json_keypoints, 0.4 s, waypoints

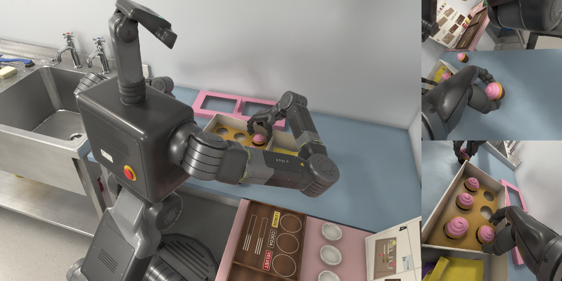R 458 -131 61, 0 0 -100, 2 100 0, 56, tips 15 10 124, 24 81 126, 6 82 125, -10 41 65, -22 40 59. L 239 126 36, 0 0 -100, 34 94 0, 43, tips 15 -18 124, 23 -77 125, 6 -76 125, -10 -41 59, -22 -41 54. Base. Camera -394 -568 857, 58 47 -66, 63 -77 1
{"right": {"points": [457.6, -131.6, 181.1, 456.8, -169.7, 61.1, 458.6, -93.3, 61.2], "thumb": [14.7, 9.8, 124.5], "index": [23.5, 80.8, 125.5], "middle": [5.9, 81.6, 125.2], "ring": [-10.2, 41.4, 64.6], "little": [-21.5, 40.1, 58.5]}, "left": {"points": [239.1, 125.9, 155.9, 249.9, 155.4, 35.8, 228.3, 95.8, 36.0], "thumb": [15.4, -18.1, 124.2], "index": [23.4, -76.6, 125.4], "middle": [6.0, -76.4, 125.2], "ring": [-9.8, -41.3, 59.4], "little": [-21.7, -40.9, 53.6]}, "base": [0.0, 0.0, 0.000]}

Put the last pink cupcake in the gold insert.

{"right": {"points": [404.9, -141.8, 233.5, 404.5, -179.0, 113.5, 405.5, -104.2, 113.6], "thumb": [14.8, 11.3, 124.5], "middle": [5.8, 81.7, 125.1], "ring": [-10.2, 40.4, 65.1], "little": [-21.5, 39.1, 59.5]}, "left": {"points": [239.4, 126.4, 164.9, 247.6, 148.6, 44.9, 231.2, 103.4, 45.0], "thumb": [15.9, -23.5, 123.6], "index": [23.0, -73.5, 125.1], "middle": [6.0, -74.4, 124.9], "ring": [-9.9, -40.9, 59.9], "little": [-21.1, -40.2, 54.1]}}
